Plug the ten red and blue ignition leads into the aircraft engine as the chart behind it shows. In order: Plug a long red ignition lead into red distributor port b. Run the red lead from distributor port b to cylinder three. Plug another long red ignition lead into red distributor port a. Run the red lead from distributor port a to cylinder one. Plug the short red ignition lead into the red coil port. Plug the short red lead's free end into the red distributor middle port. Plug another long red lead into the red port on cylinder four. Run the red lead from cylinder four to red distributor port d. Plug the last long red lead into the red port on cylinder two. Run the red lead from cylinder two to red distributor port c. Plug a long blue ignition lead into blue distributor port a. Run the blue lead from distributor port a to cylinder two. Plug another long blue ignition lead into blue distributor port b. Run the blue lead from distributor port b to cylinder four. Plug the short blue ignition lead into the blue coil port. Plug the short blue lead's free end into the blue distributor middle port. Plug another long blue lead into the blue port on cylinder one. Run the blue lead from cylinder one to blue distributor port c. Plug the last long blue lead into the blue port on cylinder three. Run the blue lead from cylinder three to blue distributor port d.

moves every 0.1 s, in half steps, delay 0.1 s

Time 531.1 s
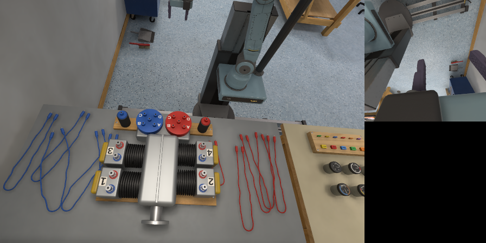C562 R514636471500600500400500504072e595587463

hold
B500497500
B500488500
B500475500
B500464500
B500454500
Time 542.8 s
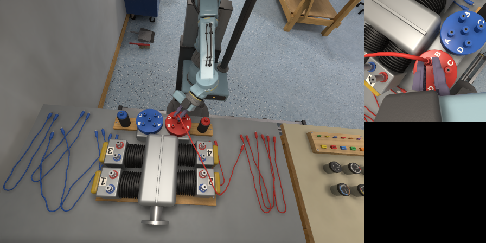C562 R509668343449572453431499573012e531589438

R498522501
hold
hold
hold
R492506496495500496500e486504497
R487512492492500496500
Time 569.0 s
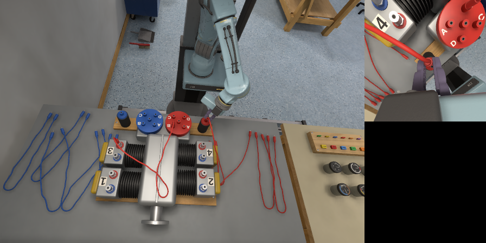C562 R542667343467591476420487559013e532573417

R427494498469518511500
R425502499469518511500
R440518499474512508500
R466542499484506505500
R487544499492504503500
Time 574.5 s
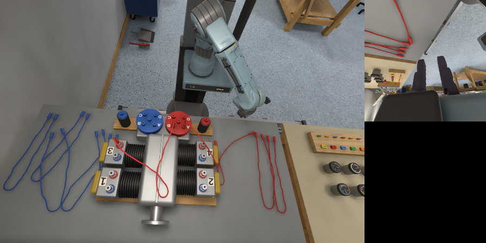C562 R596682358533593517448503585021e528589395

R576574474519506471500e493616409
R572576474520506472500
R563572480516504477500
R548574485512502482500
R525572491505502489500
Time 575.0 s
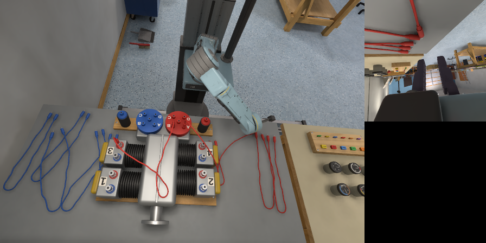C562 R616701352555578530452500588021e528618372

R506550498
R501524502
hold
hold
hold
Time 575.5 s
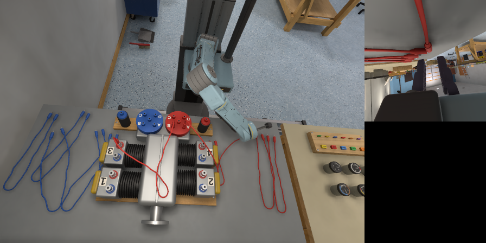C562 R619712351559574531453500588021e529628367

R509510503507502488500
R516522506513502480500
R512528507510502482500
R509526506505502489500e485548491
R506524506e493536493
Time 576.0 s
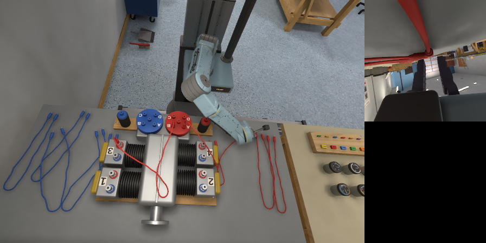C562 R622716352567565535454500589021e525638365

R502522503e501522494
R502512503
hold
hold
R501504502500500500479
hold
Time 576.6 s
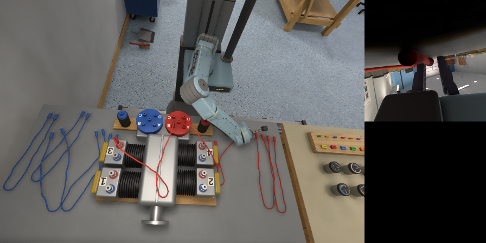C562 R622719353568564535455499589021e525643364

hold
hold
hold
hold
R501484502
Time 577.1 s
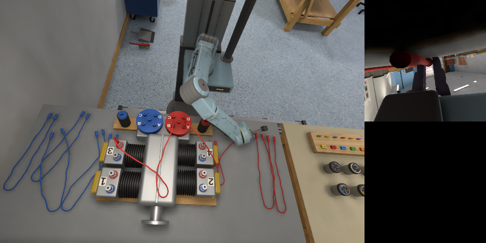C562 R622719353568564535455500589013e524643364

R500446500
R496414498498498504500
R492404496491496508500
R484402494485494514500e510398537
R475400490481492522500e516390547
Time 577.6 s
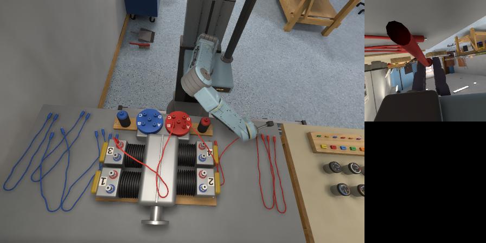C562 R622704352566567534454501589013e525629368

R471398488479490526500
R472402487477490527500
R470400487477490527500
R467398486476490525500e527412566
R464404485476490525500e523426564
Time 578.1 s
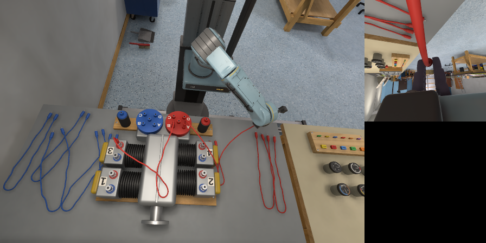C562 R614677349546586523445507583013e531600384

R456408484475490528500e523434564
R446412483475490528500
R433420482477492527500
R421430478477492527500
R409440478477490527500
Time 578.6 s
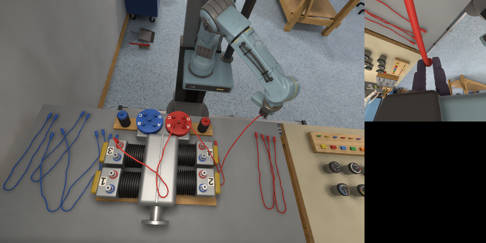C562 R601652345522597505436511576013e536582401

R401452477478490524500e489470553
R394464477479492523500e483476547
R390476479481494522500e481480544
R391486481484494520500
R390494479485494517500
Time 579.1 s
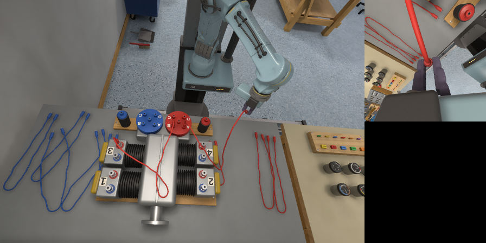C562 R574640339501599486428510569013e533574415

R390498479485494517500
R390498482485494517500
R389500480487494516500
R389500477487494516500e472500516
R393502475485496514500e468504509
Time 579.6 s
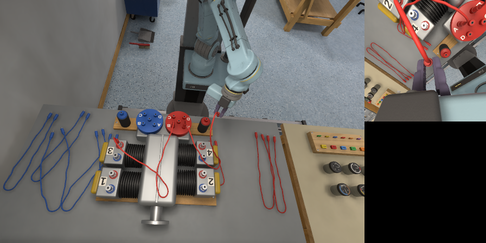C562 R544640333487595473422508563013e528572423

R396504473487496513500e469506504
R394506469487496513500e467510498
R395510464489496512500e463516491
R395512461489496512500e460520483
R400512458491496511500e458524480
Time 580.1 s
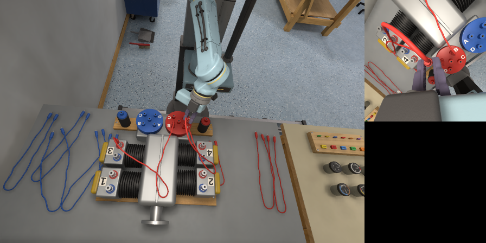C562 R515641325478589461419505558013e519574423

R402514457491498511500e456530474
R404518453491498508500
R408522451493498507500
R409524445493498507500
R412526443493498507500
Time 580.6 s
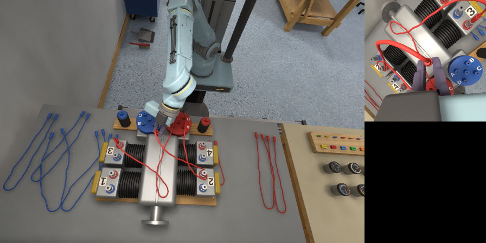C562 R489645313471584454417502555013e507583416

R413526440494498506500
R413528440494498506500
R414528439
R417526440495500503500e462582446
R420530440493500504500
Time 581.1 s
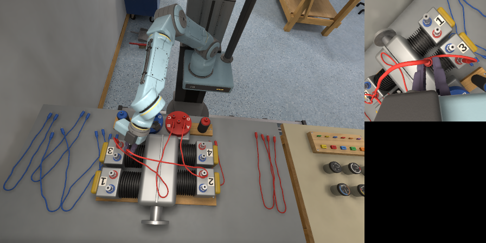C562 R465653297468580449416500554013e496600402

R424538447493498504500
R446548461
R471556478
R492546491498500501500
hold
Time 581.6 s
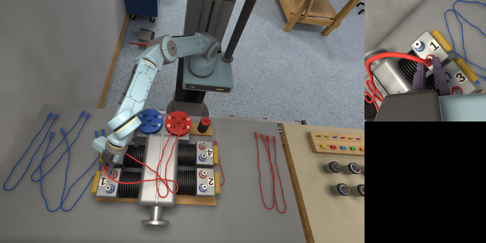C562 R448664285467578446415500553013e490620390

R502504499
hold
hold
hold
hold
R503500501
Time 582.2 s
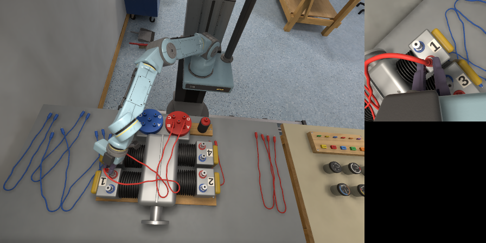C562 R448667285466577446415500553013e489621390

hold
hold
hold
R500506500
R498512501
R497518499499502498500
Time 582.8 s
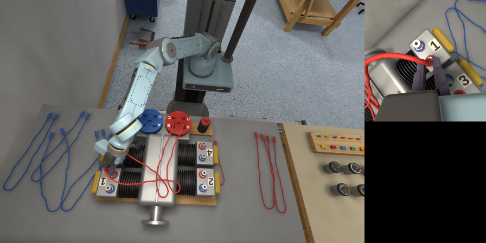C562 R449668285466577446415500553013e489621390

R499520498
R500520500500500500500
R501518502
R498518501
R500520500
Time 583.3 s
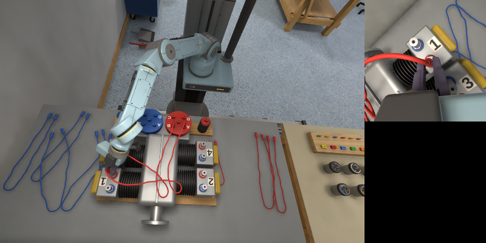C562 R448672285466577446415500553013e489622390

R500522500
R499522498
R499522498
hold
R499510498
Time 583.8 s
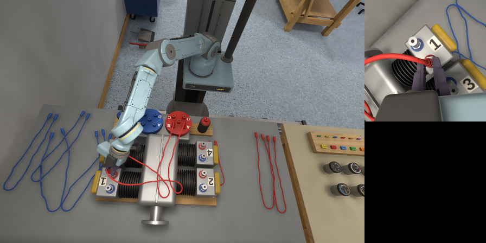C562 R448674285466577445415500553013e488622390

R500498500
hold
R500496500
hold
hold
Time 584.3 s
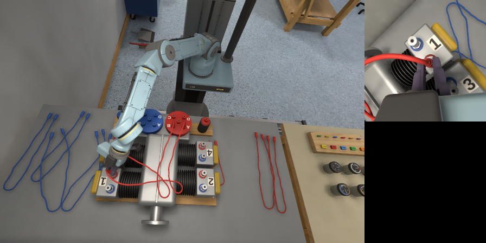C562 R448674285467577446415500553013e488622390

R500498500498500501510
R500498500498500501508
R500498500500500500500
hold
R500500500
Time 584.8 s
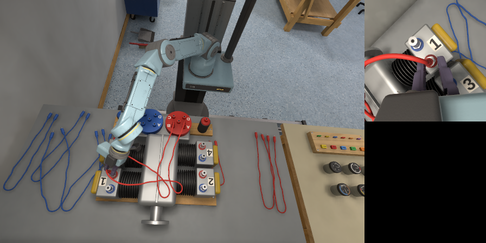C562 R448674285467577446415500553021e488622390

R504500499
R509482506
R517450518e503460522
R529428533e505438537
R544432541503498501500
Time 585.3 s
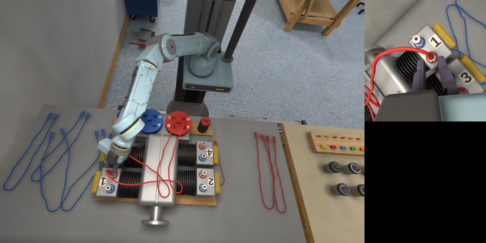C562 R451666287466577446415500553021e489618392

R564446542504492499500
R581462547504490499500
R591472550506488498500
R591476548506488498500
R593476547505488497500e528444546
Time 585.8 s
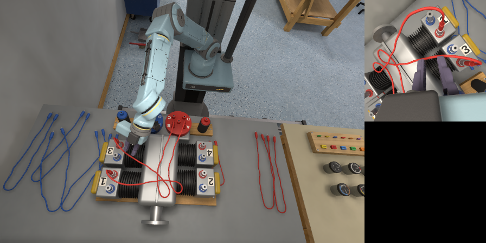C562 R471654300471579446411499546021e495598405

R594476548505488497500e530448545
R592476549506488498500e534450545
R593476547506488498500
R593476547506488498500
R593476547504488499500
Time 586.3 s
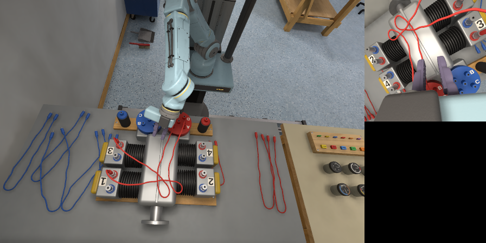C562 R496648313478582447407498537021e505583417

R594478548504486499500
R593480547505486497500e535468539
R596486547507486496500e535472535
R596496544506486498500e538478528
R597510539506486498500e535484517
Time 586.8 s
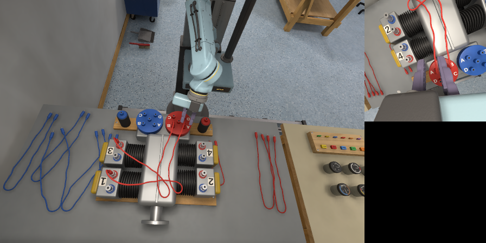C562 R521643326485584448403498525021e516573428

R599526533506486498500e530488506
R591542526506486498500
R587560519506484498500
R575574513506486498500
R565584505506488498500
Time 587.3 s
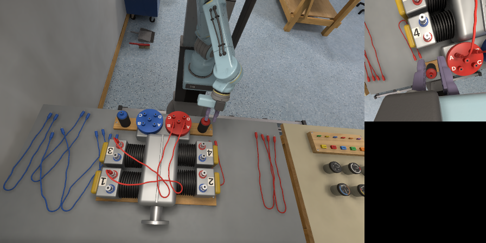C562 R546654334492587451401498511021e524571428

R557588499506488498500
R549592494503488498500e503534428
R542598491503490498500
R541600490504490499500
R544598490504490499500
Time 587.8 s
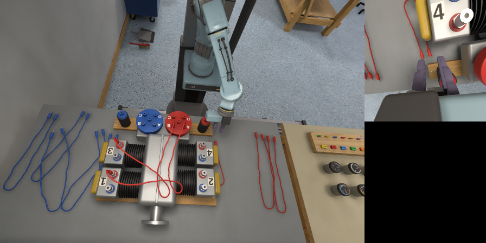C562 R559679333499589455400499501021e527578411

R541594490503490498500e518552426
R535592491502492499500e513556429
R531590492503492501500
R521578496
R511568498
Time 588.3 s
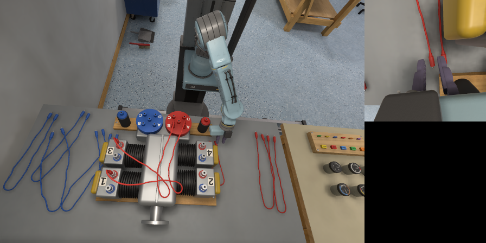C562 R569704331503591458400499493021e531592390

R503548501
R500522500
hold
R500498500
hold
R497506507500498500500
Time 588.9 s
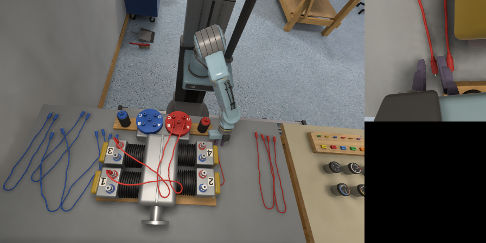C562 R570713331503591458400499493021e532600383

R493522514
R490530518501498497500
R495526511
R497522507500500500500
R499520503
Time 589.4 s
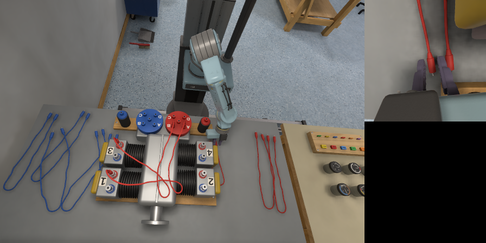C562 R569718334504591458400501491021e528604381

R499516503
hold
hold
R500504500500500500479
hold
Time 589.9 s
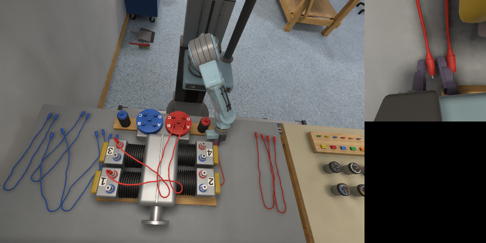C562 R569720334504591458400500491021e527606380

hold
hold
R503498501
R522466500
R542428499
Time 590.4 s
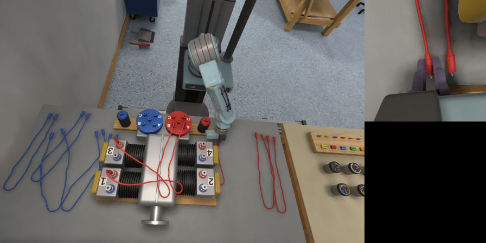C562 R569720334504591458400500491013e527606380

R557414499
R565420498
R574428497500502500500
R580434498500504500500
R582436497500504500500
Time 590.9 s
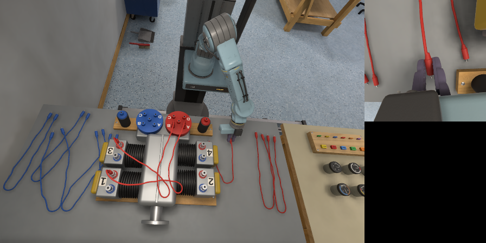C562 R584700334503591458400500492013e540592389

R582438497
R582438497500504500500
R583438498
R582438497500504500500e534496504
R580438498
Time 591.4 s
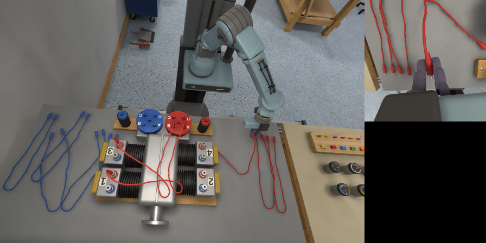C562 R606683333502591458400500496013e551588393

R571452499500504500500
R554470498500506500500
R505516497500506500500
R456558498499506498500
R431578500499506498500
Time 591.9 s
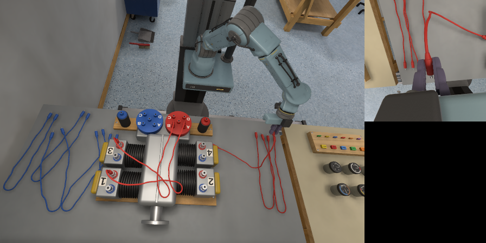C562 R621674333499591458400499500013e560589393

R430578503500506500500e472516480
R432578502500506500500
R432578502500506500500
R435578502500506500500
R436578501500506500500
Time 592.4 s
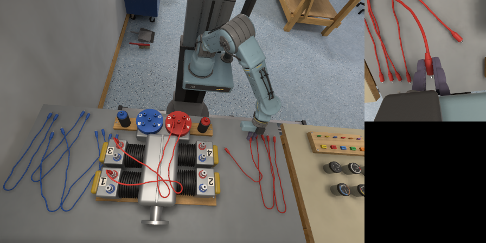C562 R602696333498591458400500506013e553593387

R448574501
R463572503500504500500
R482564502
R494554502
R497530499
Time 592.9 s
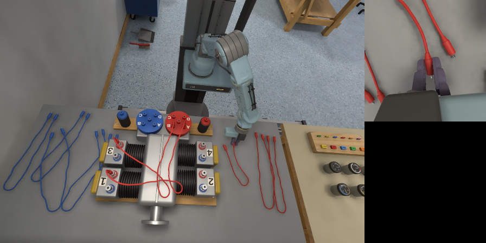C562 R590716333496591458400501510013e551603379

R497512499
R500500500
hold
R500500500503500501510e492504498
R500502500514500500505e478510493
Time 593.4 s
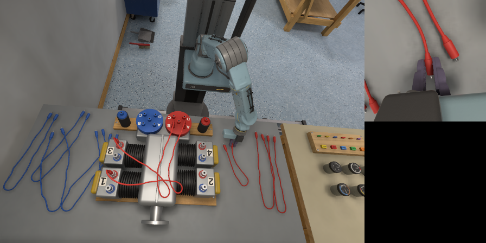C562 R590720334496591458400500510013e552606377

R500502500528500498500
R502502499534500497500
R503502501536500496500
R501502502536500496500
R501502502533500495500
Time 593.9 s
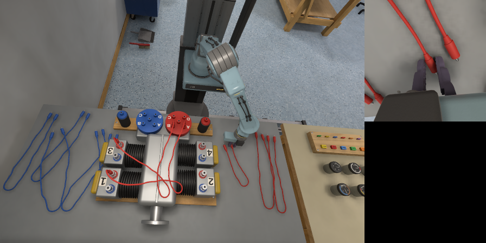C562 R590720334498599484401500510018e545610374

R501502502534500497500
R499502503536498496500
R501500502536498496500
R499500503534500497500
R501500502534500497500
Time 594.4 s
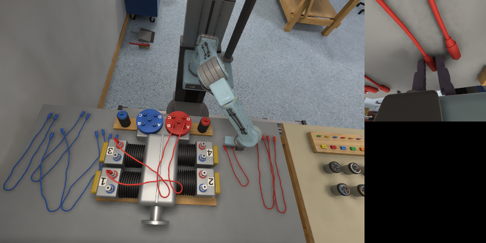C562 R591720334501599516400500510018e539621369

R501500502534500497500e500548481
R499498503536500496500
R499498503536500496500
R501498502534500497500
R501500502534500497500
